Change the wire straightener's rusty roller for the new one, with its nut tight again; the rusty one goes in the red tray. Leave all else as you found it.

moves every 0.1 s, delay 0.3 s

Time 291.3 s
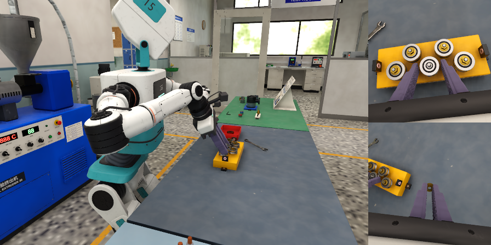C516 R536583456548584527492534406012e455540382 L551608526554582480466500406051e526557613

R506507530492491504500 L500484501
R508508538491489505500 L502481502501501501500
R509509543490488506500 L505480503502502501483
R510509545489487506500 L511484509504504503500
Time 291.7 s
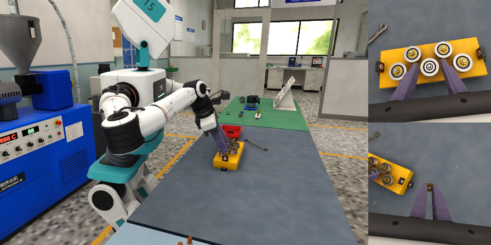C516 R538585464542588524499526404012e470542387 L551603526554582480466500406051e527555613

R510509545490486506500 L519490515507507505500
R509509546491486506500 L527495521510511507500
R509509546492486507500 L533499525511515509500
R509509546492485507500 L536501528511516510500
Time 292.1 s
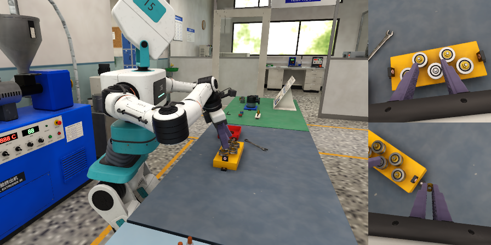C516 R542588482530594517515513402012e491541399 L555597529550585482461503408047e527551615

R509509545492485507500 L537502529511517511500
R509508545493485507500 L537502529511518511500
R509508544494486507500 L536502529510518510500
R508507539495487507500 L536502529509518511500
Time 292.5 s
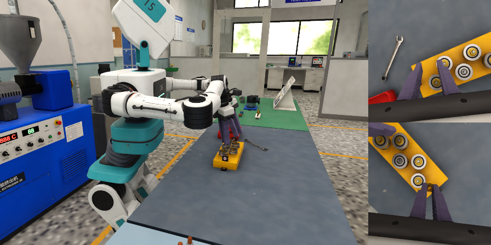C516 R546593504514599508538501408012e512538429 L572597542531594488438511422034e525544620

R507505534497489506500 L537501529508517511500
R506504523498493504500 L533501526506516510500
R504503514499496502500 L528501522505514508500
R502501507500498500500 L520500515504510505500
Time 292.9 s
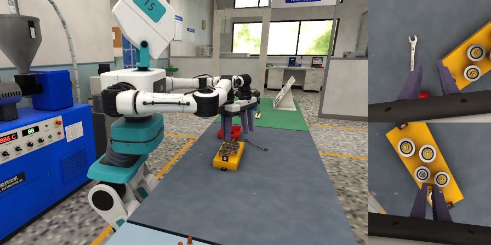C516 R549596522502600501556500417012e518537454 L588597555511599495418506444034e530541612

L512500510503506503500
L506500505
hold
hold
